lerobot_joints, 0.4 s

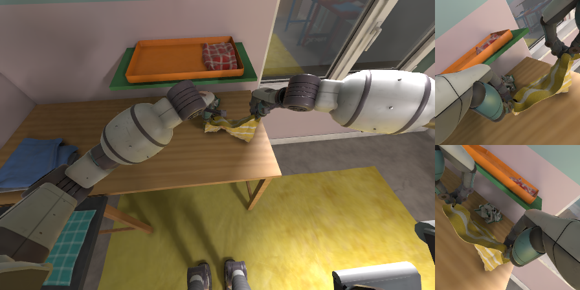R joints 86 67 -92 127 38 -55 63, 602 -220 258, 13 3 -99, 96 23 13, 0, tips 21 53 151, 28 70 154, 6 67 153. L joints 53 30 -55 123 21 -89 52, 606 -15 256, 13 -3 -99, -96 23 -13, 0, tips 24 -55 150, 29 -75 154, 6 -71 153. Torso joints 558. Base. Head -6 54. Camera 115 -7 748, 58 -6 -81, -10 -100 0
{"right_j1.pos": 85.6, "right_j2.pos": 67.3, "right_j3.pos": -92.1, "right_j4.pos": 127.0, "right_j5.pos": 37.8, "right_j6.pos": -54.6, "right_j7.pos": 62.8, "right_grip.pos": 0, "right_thumb_x.pos": 21.4, "right_thumb_y.pos": 53.0, "right_thumb_z.pos": 150.9, "right_index_x.pos": 28.3, "right_index_y.pos": 69.6, "right_index_z.pos": 153.9, "right_middle_x.pos": 6.3, "right_middle_y.pos": 66.9, "right_middle_z.pos": 153.2, "left_j1.pos": 53.0, "left_j2.pos": 29.6, "left_j3.pos": -55.4, "left_j4.pos": 122.6, "left_j5.pos": 20.8, "left_j6.pos": -88.8, "left_j7.pos": 51.7, "left_grip.pos": 0, "left_thumb_x.pos": 23.5, "left_thumb_y.pos": -54.6, "left_thumb_z.pos": 149.8, "left_index_x.pos": 29.4, "left_index_y.pos": -74.8, "left_index_z.pos": 154.3, "left_middle_x.pos": 6.2, "left_middle_y.pos": -70.6, "left_middle_z.pos": 152.9, "t1.pos": 557.7, "forward.pos": 0.0, "left.pos": 0.0, "turn_left.pos": 0.0, "pan.pos": -5.7, "tilt.pos": 54.5}

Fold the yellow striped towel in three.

{"right_j1.pos": 88.7, "right_j2.pos": 65.5, "right_j3.pos": -89.5, "right_j4.pos": 131.0, "right_j5.pos": 42.3, "right_j6.pos": -62.1, "right_j7.pos": 64.2, "right_grip.pos": 0, "right_thumb_x.pos": 25.1, "right_thumb_y.pos": 75.1, "right_thumb_z.pos": 140.8, "right_index_x.pos": 29.0, "right_index_y.pos": 51.9, "right_index_z.pos": 146.7, "right_middle_x.pos": 6.6, "right_middle_y.pos": 60.1, "right_middle_z.pos": 149.9, "left_j1.pos": 54.8, "left_j2.pos": 33.3, "left_j3.pos": -51.3, "left_j4.pos": 127.6, "left_j5.pos": 27.0, "left_j6.pos": -93.4, "left_j7.pos": 51.7, "left_grip.pos": 0, "left_thumb_x.pos": 25.1, "left_thumb_y.pos": -72.7, "left_thumb_z.pos": 142.0, "left_index_x.pos": 28.9, "left_index_y.pos": -56.1, "left_index_z.pos": 146.7, "left_middle_x.pos": 6.5, "left_middle_y.pos": -64.6, "left_middle_z.pos": 149.9, "t1.pos": 558.8, "forward.pos": 0.0, "left.pos": 0.1, "turn_left.pos": 0.0, "pan.pos": -5.6, "tilt.pos": 54.5}
